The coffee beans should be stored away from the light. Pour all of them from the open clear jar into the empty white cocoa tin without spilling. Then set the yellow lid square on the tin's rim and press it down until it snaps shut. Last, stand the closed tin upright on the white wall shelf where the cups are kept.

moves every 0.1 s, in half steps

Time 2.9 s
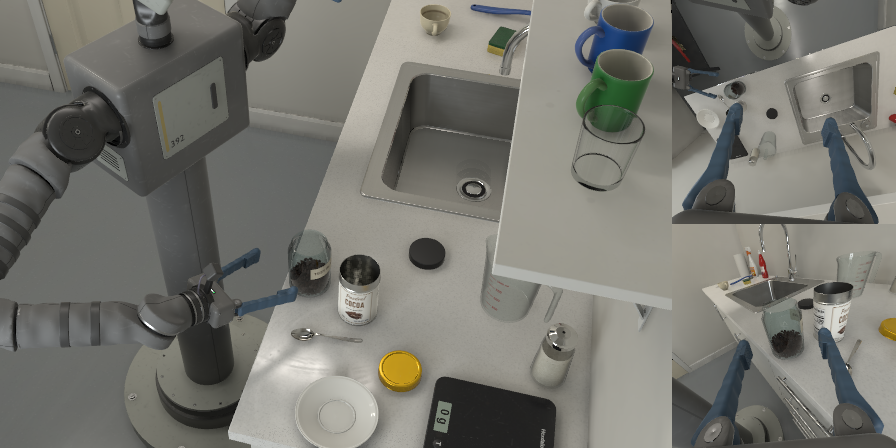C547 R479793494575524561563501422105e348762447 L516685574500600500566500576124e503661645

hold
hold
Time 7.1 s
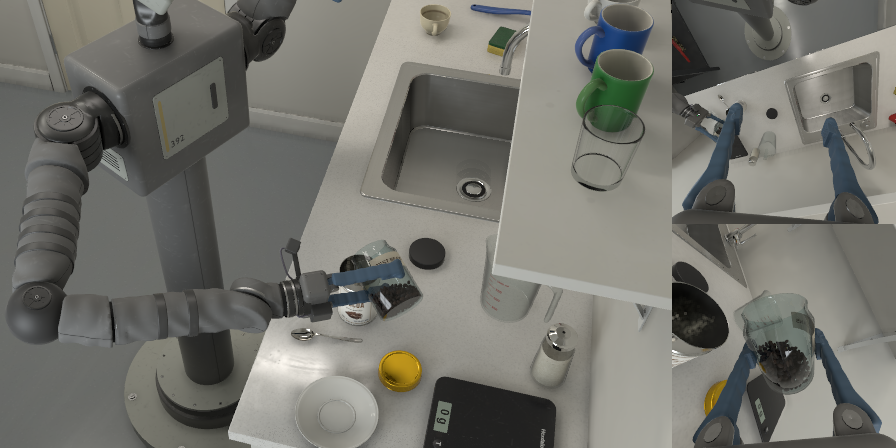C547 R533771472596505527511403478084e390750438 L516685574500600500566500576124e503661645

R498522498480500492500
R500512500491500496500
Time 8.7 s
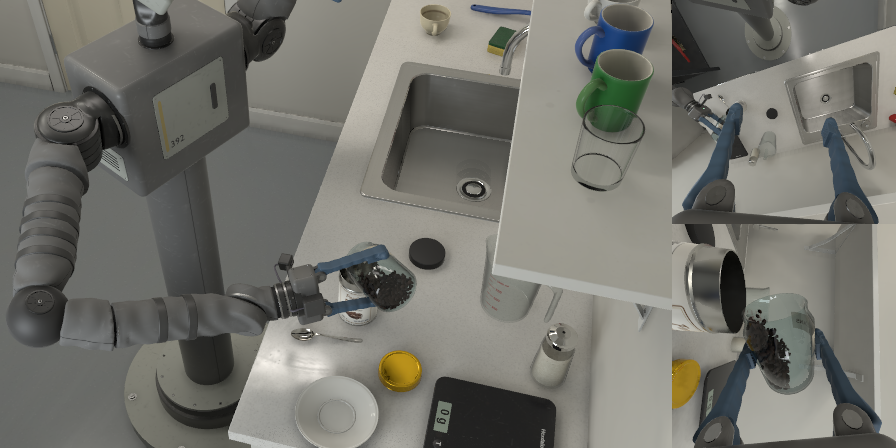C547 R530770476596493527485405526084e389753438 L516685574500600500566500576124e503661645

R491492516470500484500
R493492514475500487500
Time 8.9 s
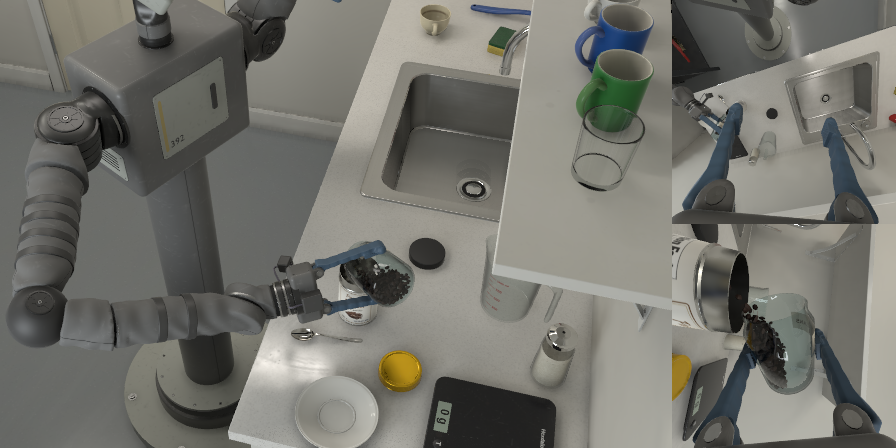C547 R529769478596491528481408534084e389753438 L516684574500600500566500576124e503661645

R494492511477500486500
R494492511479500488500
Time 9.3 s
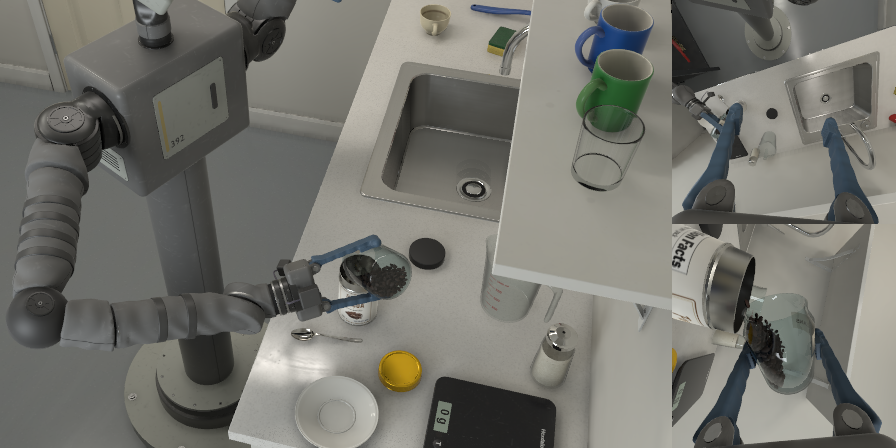C547 R528768480595487529475414545084e389754438 L516684574500600500566500576124e503661645

R494492509482500489500
R494494509482500489500
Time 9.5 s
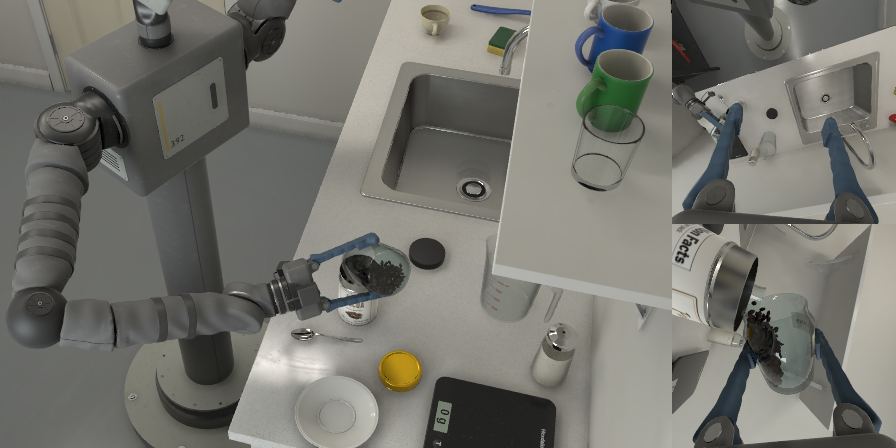C547 R528767480595486530472418550084e389754438 L516684574500600500566500576124e503661645

R496494511482500489500
R496494509482500491500
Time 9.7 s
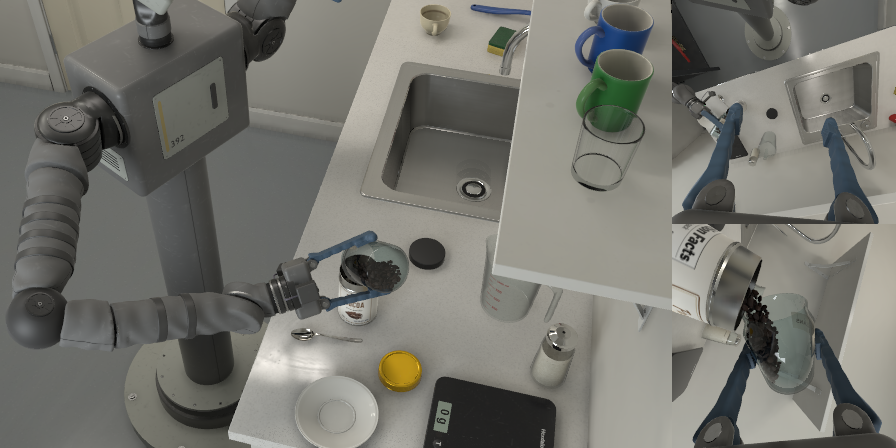C547 R527767481594485530470421554084e389754439 L516684574500600500566500576124e503661645

R496494509482500489500
R494494509482500489500
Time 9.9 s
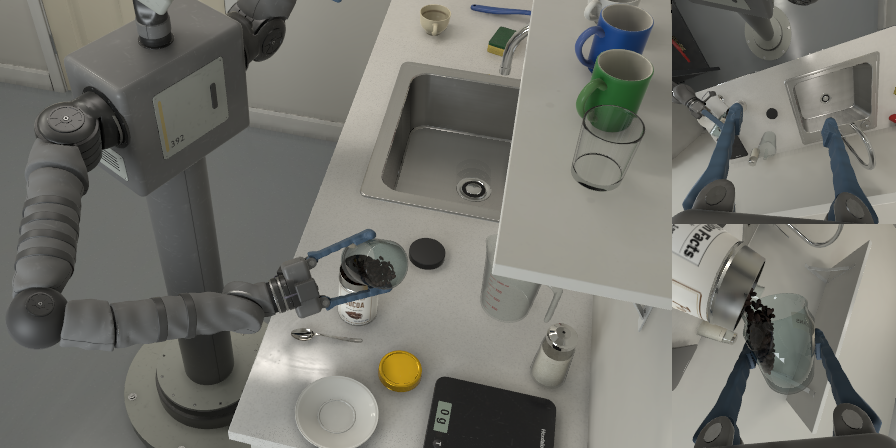C547 R527766482594484531468425558084e389754438 L516684574500600500566500576124e503661645

R494494511480500490500
R494494511479500488500
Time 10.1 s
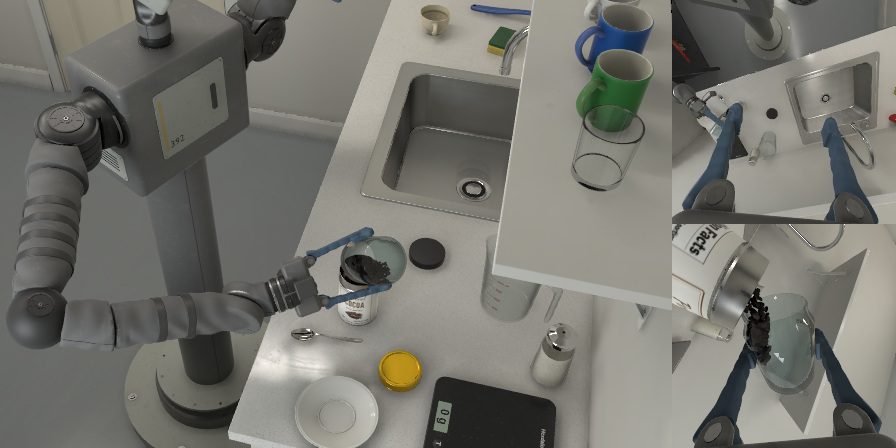C547 R526766483593483532466430562084e389754439 L516684574500600500566500576124e503661645

R494496511477500488500
R494496511477498486500e504494499
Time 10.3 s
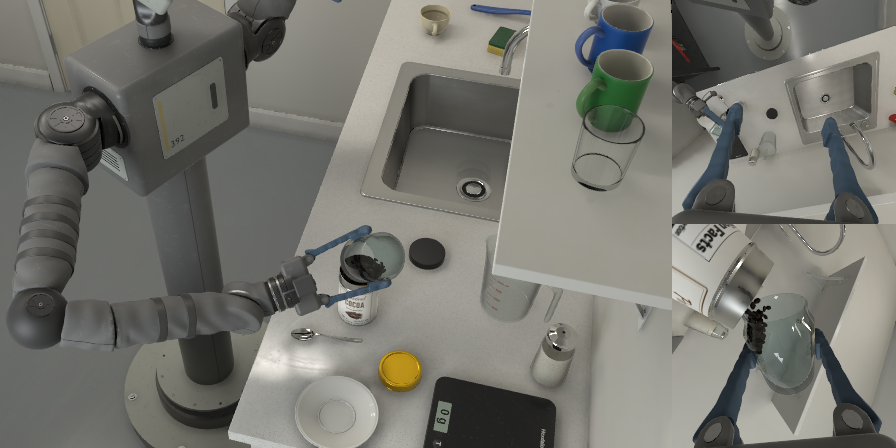C547 R526766484593482533463435567084e389754439 L516684574500600500566500576124e503661645

R493496514475498487500e504492499
R493496514474500485500e504494499
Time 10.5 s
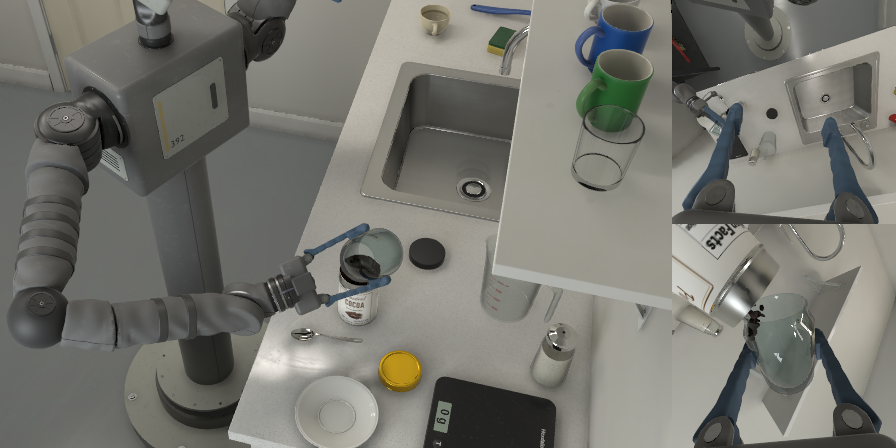C547 R525765485592480535460442571084e389754438 L516685574500600500566500576124e503661645

R493498516475500487500
R493500514475500487500
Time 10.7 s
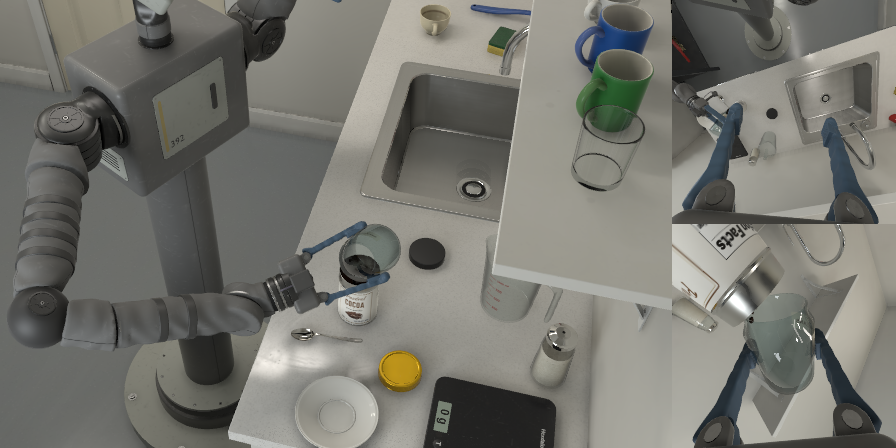C547 R525765486591479536458449575084e389754438 L516684574500600500566500576124e503661645

R494498511477500488500
R495500507
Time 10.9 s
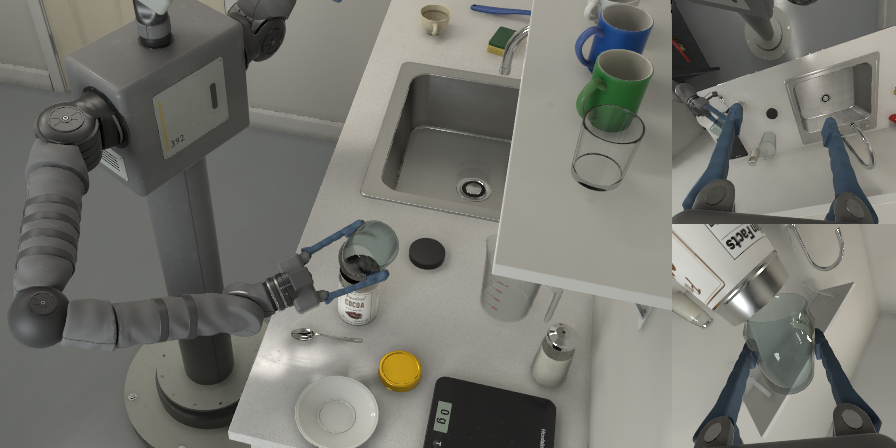C547 R524765487590478538457456579084e389753438 L516684574500600500566500576124e503661645

R497500505493500495500
R498500502
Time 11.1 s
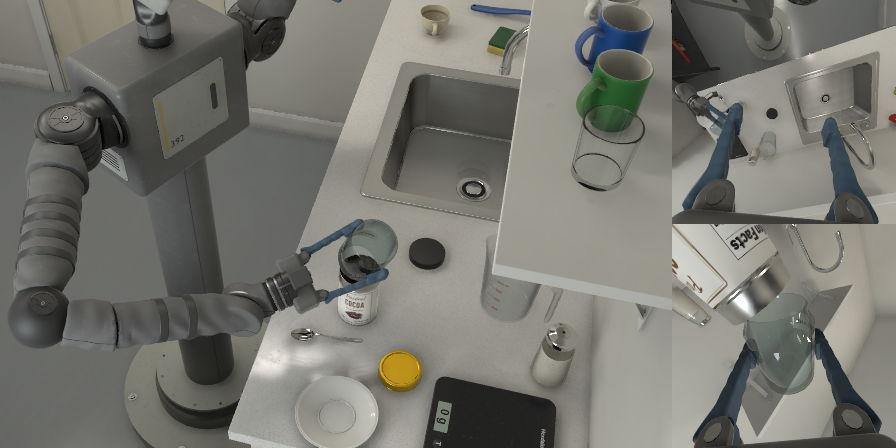C547 R524765487590478538456458579084e389754438 L516684574500600500566500576124e503661645

hold
hold
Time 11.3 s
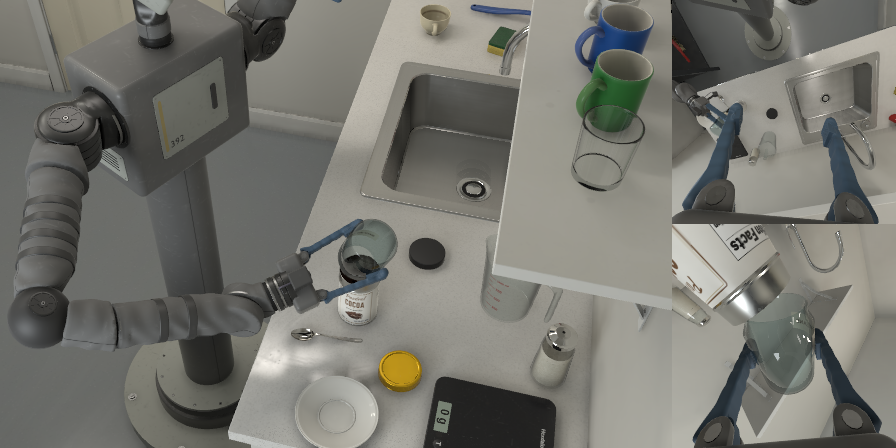C547 R524765487590478538456458579084e389754438 L516684574500600500566500576124e503661645

hold
R503494495509500504500
R506488489518500511500
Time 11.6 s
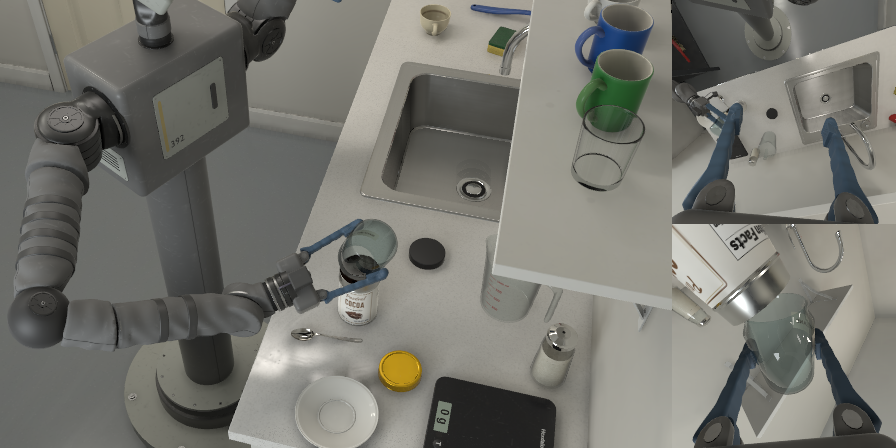C547 R524765487590478538456457579084e389754438 L516684574500600500566500576124e503661645

R511478482537500521500
R511470475551500529500
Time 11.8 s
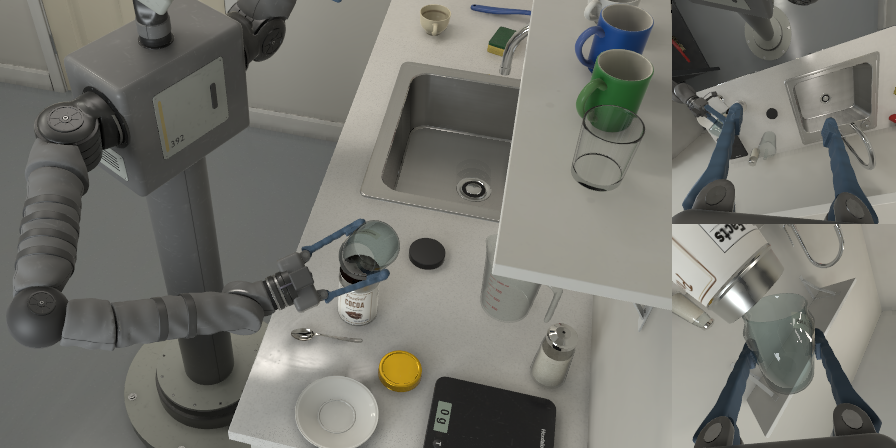C547 R525764486591479536458448575084e389753438 L516685574500600500566500576124e503661645

R506464478565498538500
R497464484574496542500
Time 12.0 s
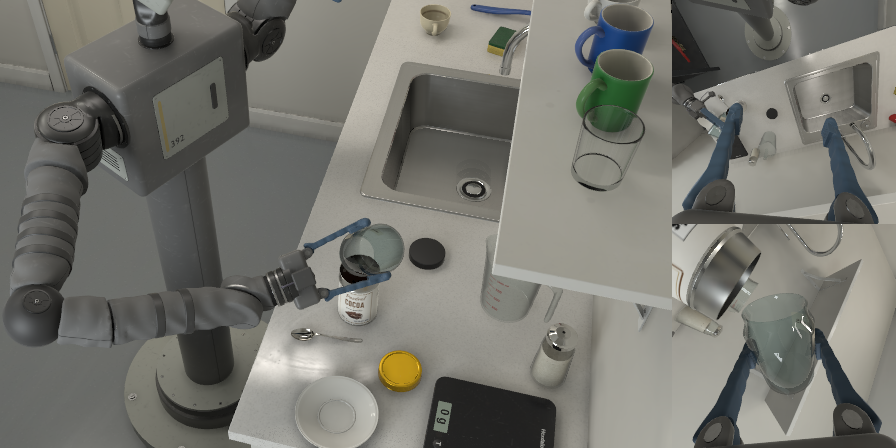C547 R526761484593482533464432564084e388752438 L516685574500600500566500576124e503661645

R485466499579494545500e471470496
R477470509580494545500e469466496
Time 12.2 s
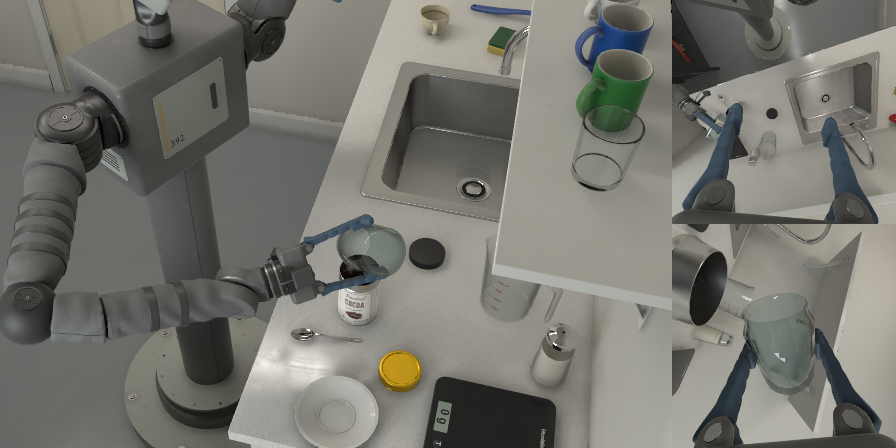C547 R525758483594488531474415546084e385750438 L516684574500600500566500576124e503661645

R467478521581492547500e469456496
R461484530579492549500e467450498
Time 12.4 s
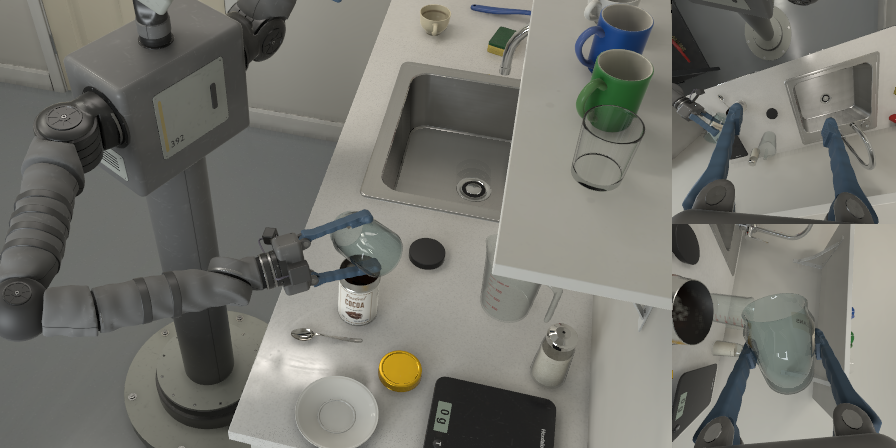C547 R522756484595493530485404524084e383746437 L516685574500600500566500576124e503661645

R457492539579492549500e469444500
R456498544577492550500
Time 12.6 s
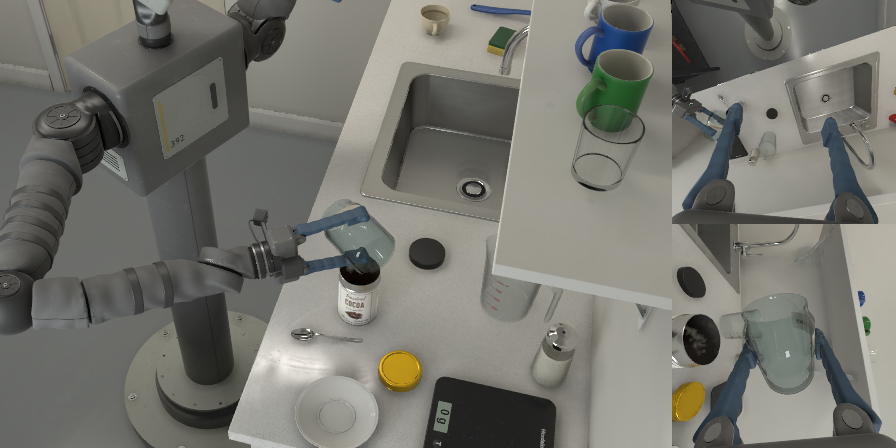C547 R519755487595500532499400502084e380741437 L516684574500600500566500576124e503661645

R456508544578492552500
R456518544578492554500
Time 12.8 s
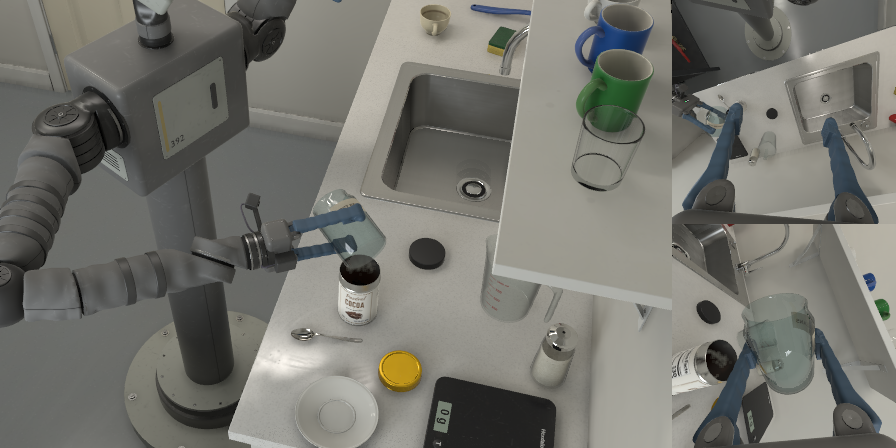C547 R515755491594506534514403479084e378737437 L516685574500600500565500576124e503661645

R456532546578492554500
R457542548576492554500
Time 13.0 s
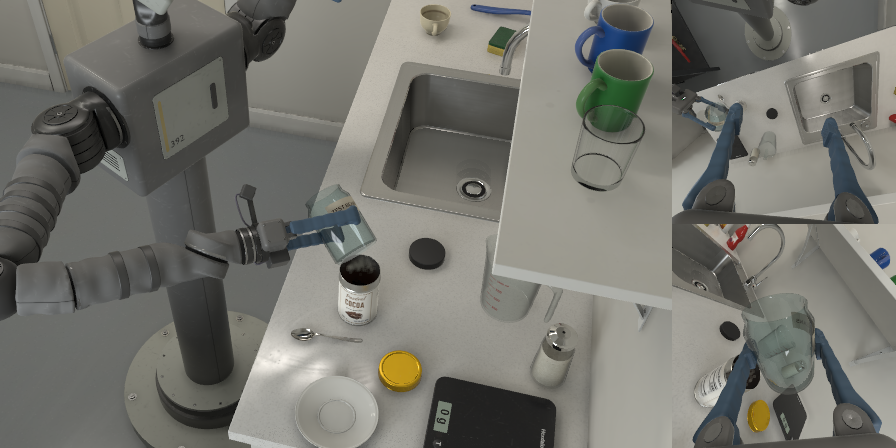C547 R511757494591512539529414458084e376734438 L516684574500600500566500576124e503661645

R456548546574494554500
R456550546575494556500
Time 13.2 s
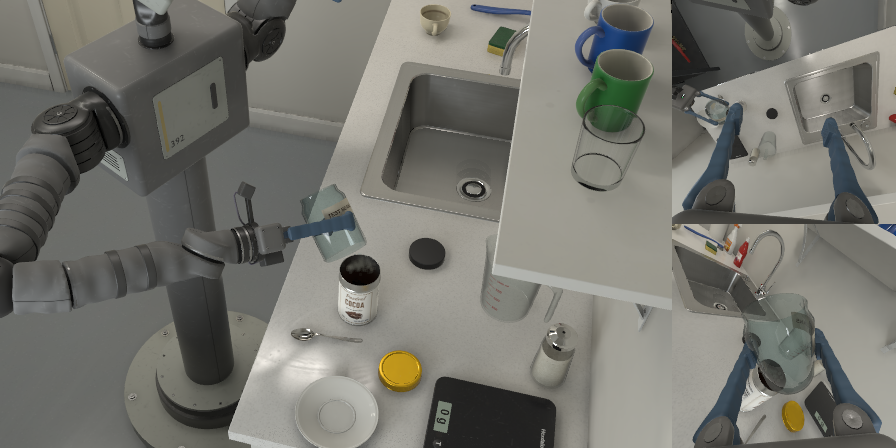C547 R508761498588517544542431442084e375734438 L516685574500600500566500576124e503661645

R457550548575494556500
R459556547573492557500
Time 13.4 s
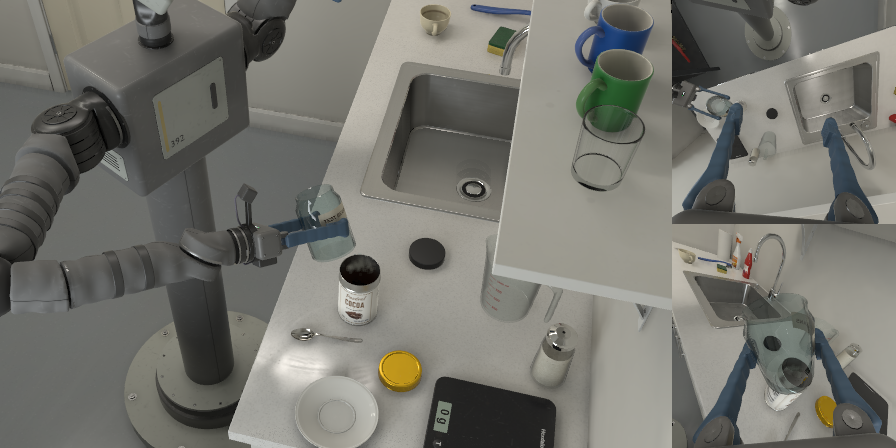C547 R504766502584521549553453430084e374734438 L516684574500600500566500576124e503661645

R462576542568494552500
R466600535558494545500
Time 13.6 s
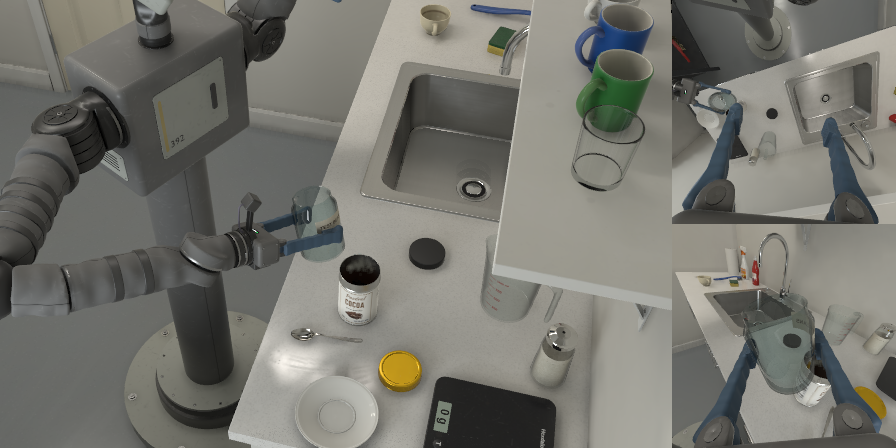C547 R501771506580524556560477423084e374736438 L516684574500600500566500576124e503661645

R477626525539496531500
R486638513522498518500
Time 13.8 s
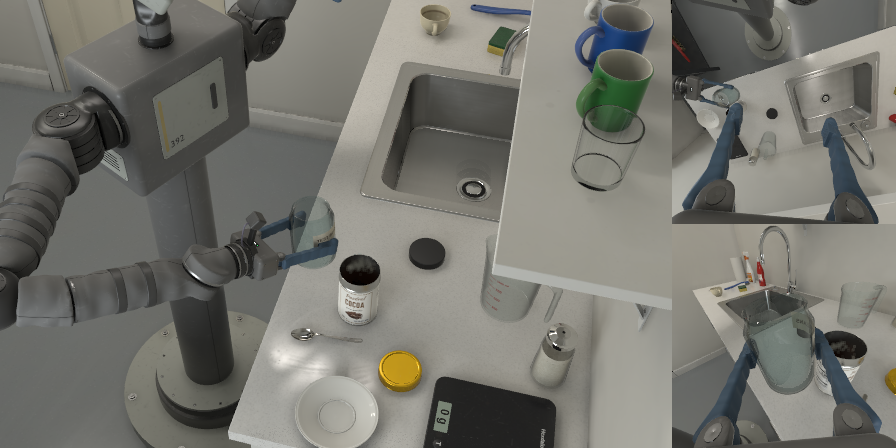C547 R498781508576524560563495422084e374743438 L516684574500600500566500576124e503661645

R495628505
R498608500
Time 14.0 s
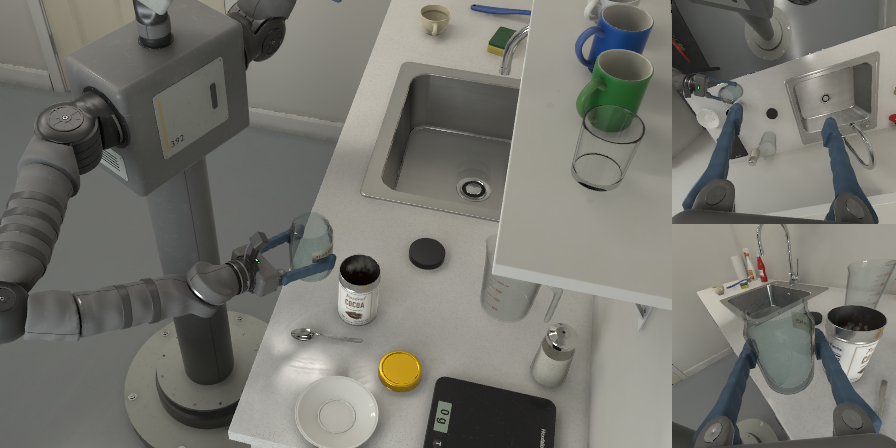C547 R498792509575524561563500423084e375752439 L516684574500600500566500576124e503661645

R498576500
R500550500500500500522
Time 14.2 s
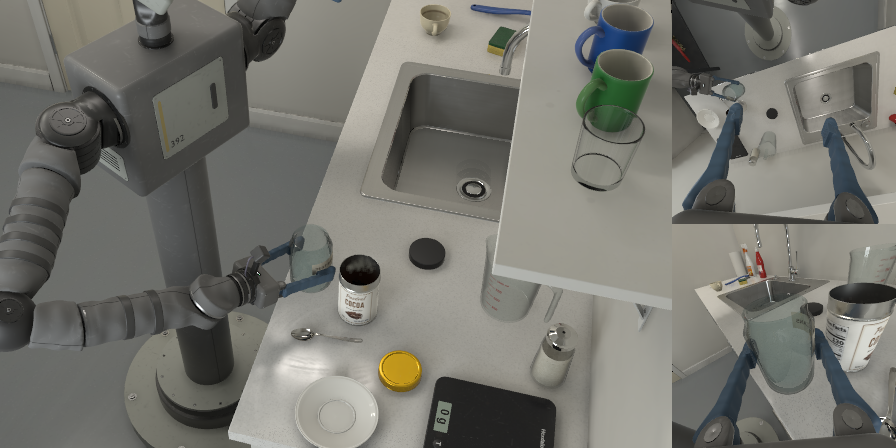C547 R498800509575524561563500422084e375758440 L516684574500600500566500576124e503661645

R500524500
hold
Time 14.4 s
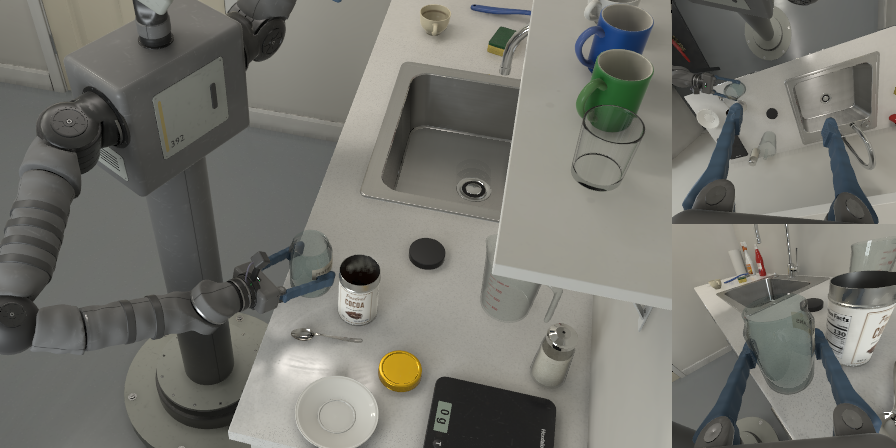C547 R498803509575524561563500423084e375761440 L516684574500600500566500576124e503661645

R500502500
hold
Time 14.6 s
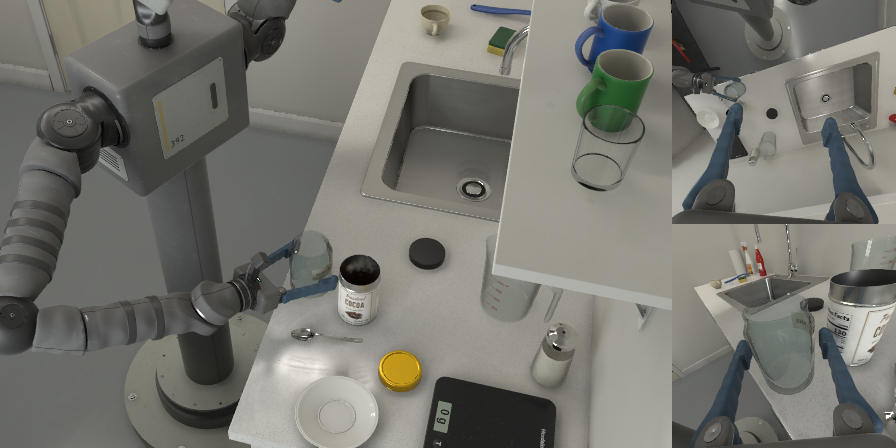C547 R498803509575524562563500423106e375761440 L516684574500600500566500576124e503661645

hold
hold
hold
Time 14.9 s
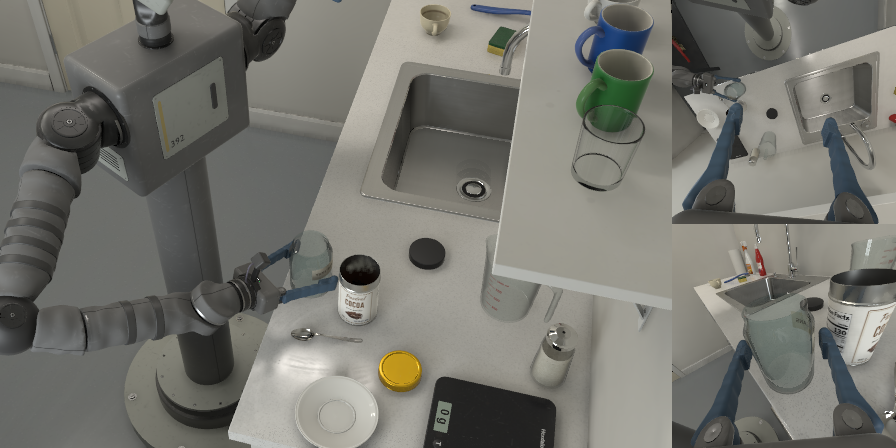C547 R498803509575524561563500422106e375761440 L516684574500600500566500576124e503661645

R491484494
R480464484e476460495
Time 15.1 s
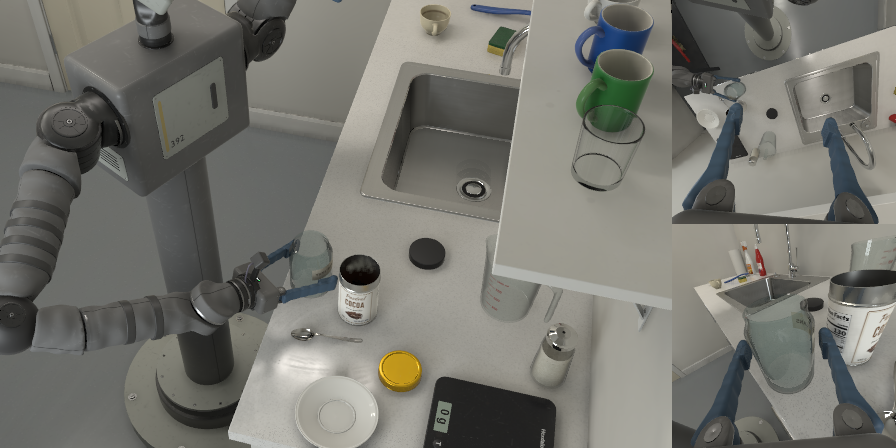C547 R497802509575524561563500422106e374761440 L516685574500600500566500576124e503661645

R463434469
R451412457498500500500
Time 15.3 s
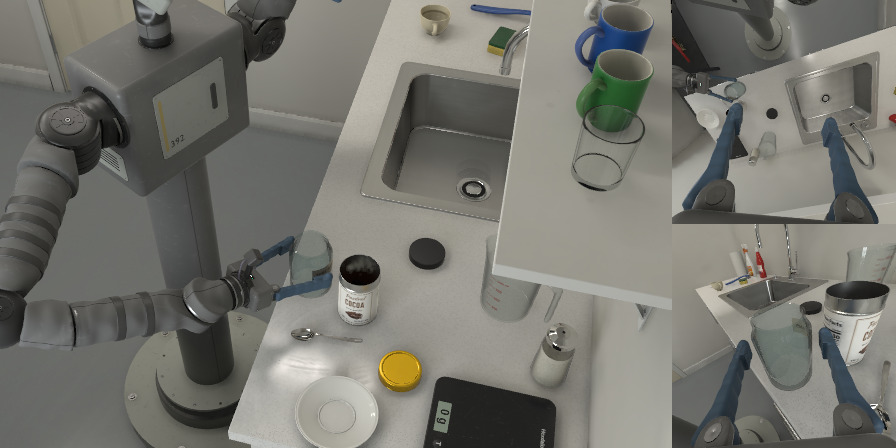C547 R494796506575524561563500422106e371756439 L516685574500600500566500576124e503661645

R440392447
R445382442495494505500
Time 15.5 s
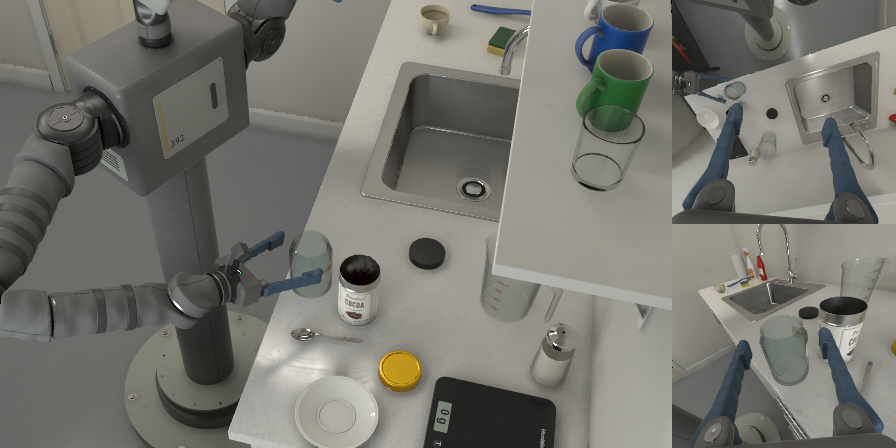C547 R489787501575525561563500422106e365749440 L516684574500600500566500576124e503661645

R481390435485482517500e486392501
R525408430471468530500
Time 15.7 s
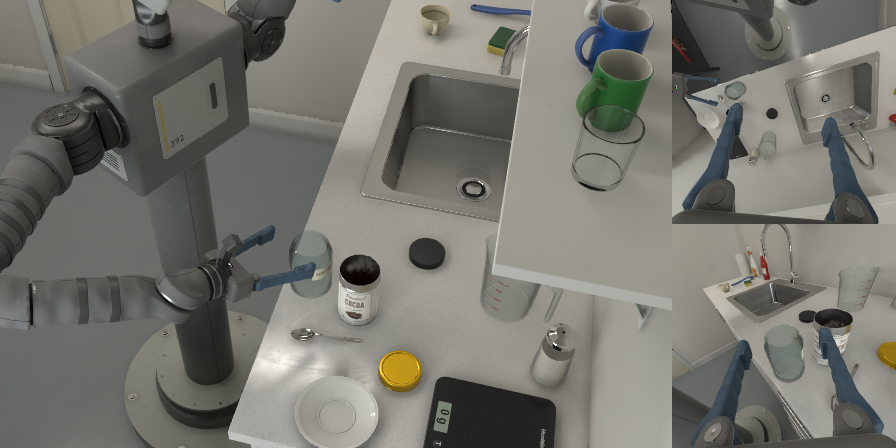C547 R487778496571530564567500426106e360740440 L516684574500600500566500576124e503661645

R564430424457458541500
R584444422450454545503
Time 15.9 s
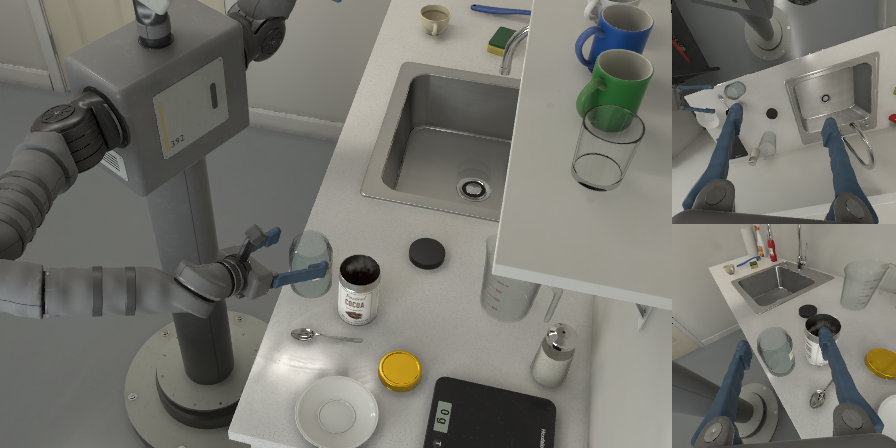C547 R492772490558545567576499435106e369730439 L516684574500600500565500576124e503661645

R592454422443452542500
R597464423440452539500
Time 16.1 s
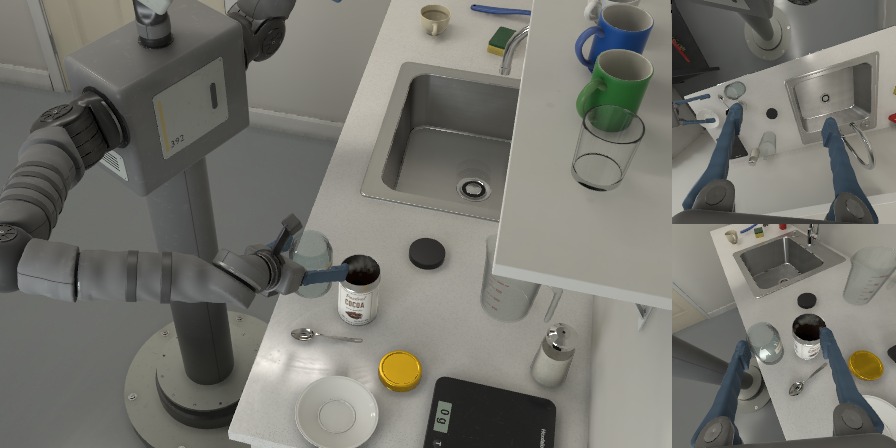C547 R500769483543562566584499446109e385719440 L516684574500600500566500576124e503661645

R597474423438452535500e719396572
R599486423437454531500e717416595
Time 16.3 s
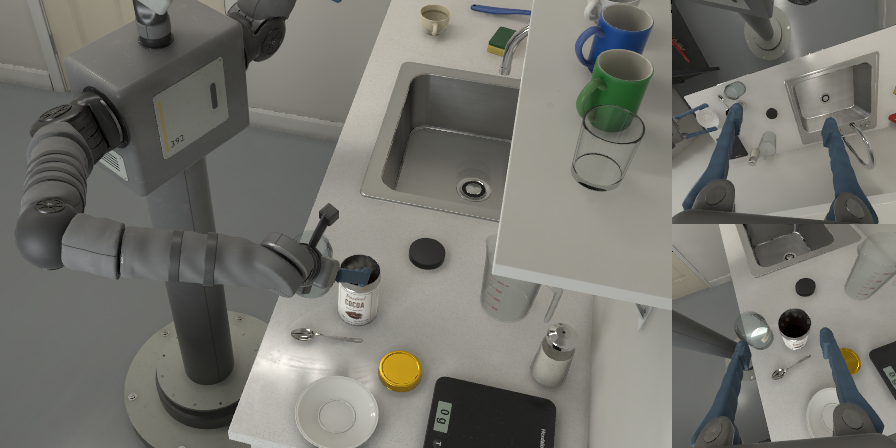C547 R508767477527576559591500459109e403711444 L516684574500600500566500576124e503661645

R599500423436454525500e710442613
R599514423433452520500
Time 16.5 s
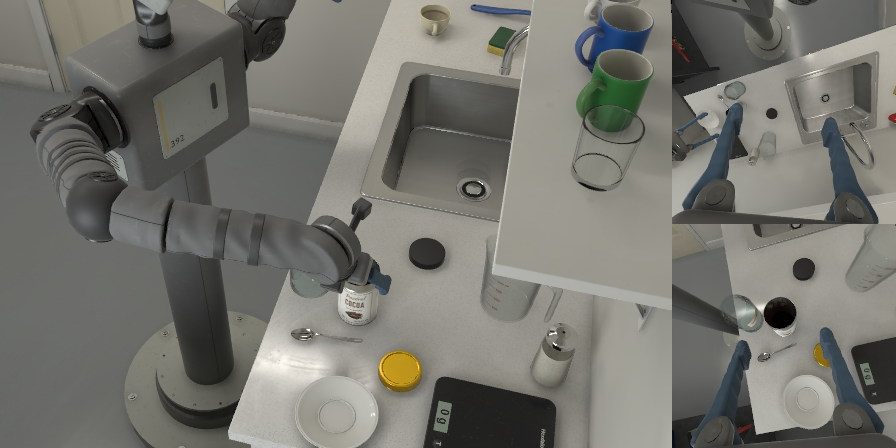C547 R516767470514587547596500471109e420705453 L516684574500600500566500576124e503661645

R601528423431452514500
R601542425431452510503e670548625
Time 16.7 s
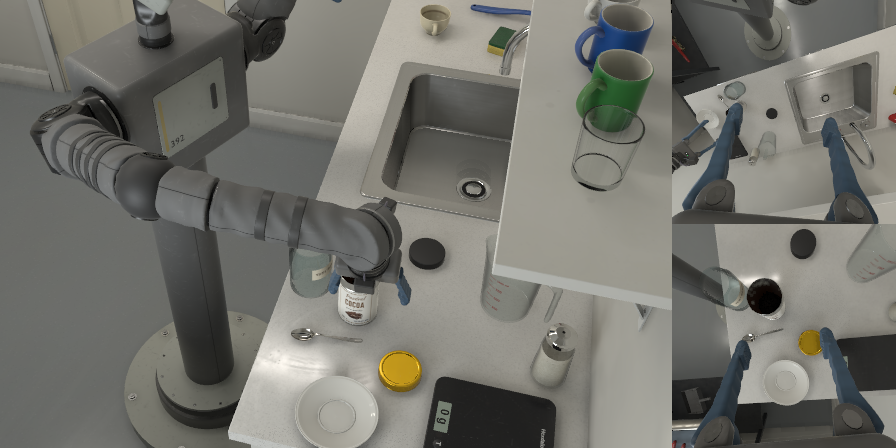C547 R524769463505595531599500485109e436704463 L516684574500600500566500576124e503661645

R594568430436456505500e639578604
R581598439444460503500
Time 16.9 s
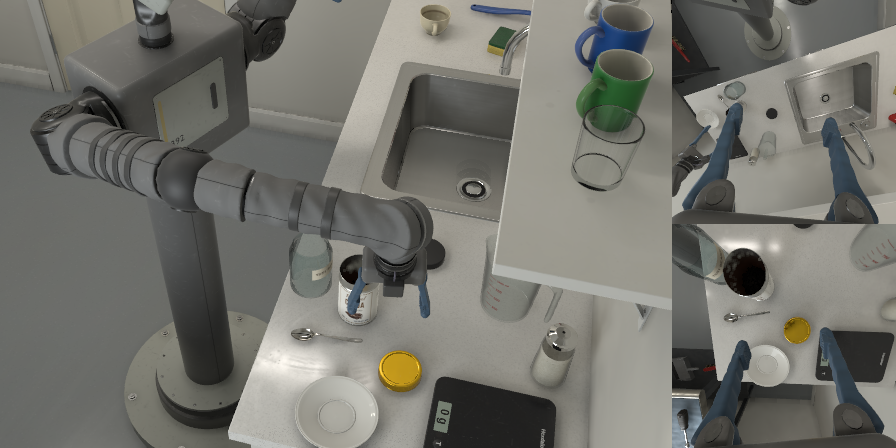C547 R531774457501599514600500497109e449710472 L516685574500600500566500576124e503661645

R557620458460472502500
R534628477
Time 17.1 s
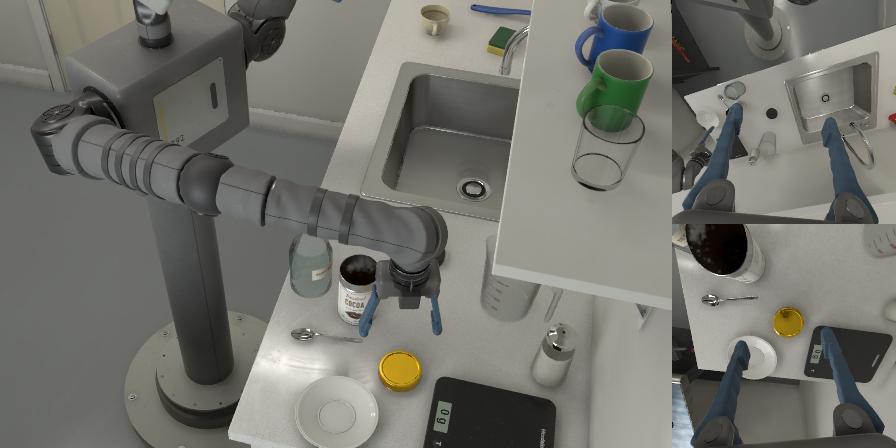C547 R536784453499600503600501505112e456717478 L516685574500600500566500576124e503661645

R514608491
R506580499
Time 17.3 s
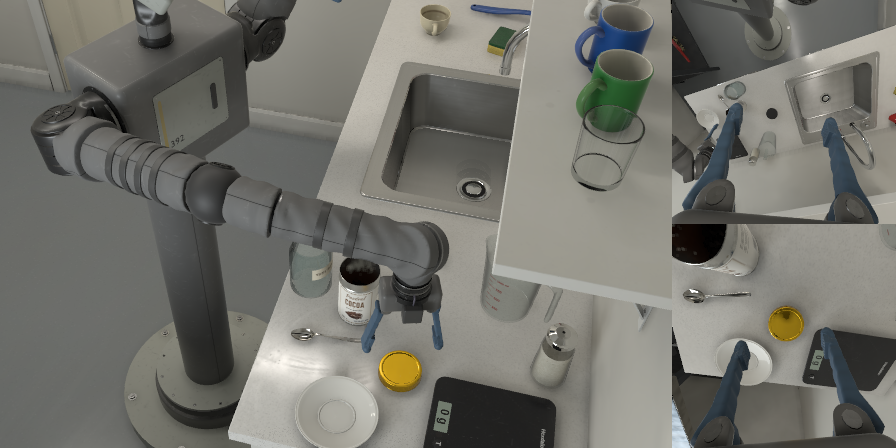C547 R537793453499600501600501507112e458723478 L516685574500600500566500576124e503661645

R502546500
R502524502
